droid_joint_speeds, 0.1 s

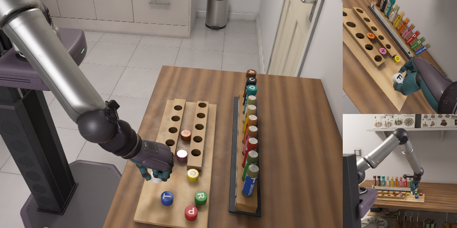R joints 64 52 25 93 34 29 -100, 490 -293 74, 0 0 -100, 93 36 0, 15, tips 15 25 124, 15 68 125, 7 44 68, -10 41 60, -21 40 55. Torso joints 776. Base. Camera 613 -753 685, -14 74 -65, 98 18 -1

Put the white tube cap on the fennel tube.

[-0.49, -0.28, -0.11, 0.05, 0.12, -0.05, 0.39, 0.99, 0.000, 0.000, 0.000, 0.000, 0.000, 0.000, 0.000, 0.000, 0.000, 0.000, 0.000, 0.000, 0.000, 0.000, 0.000, 0.004, 0.000, 0.000, 0.00]
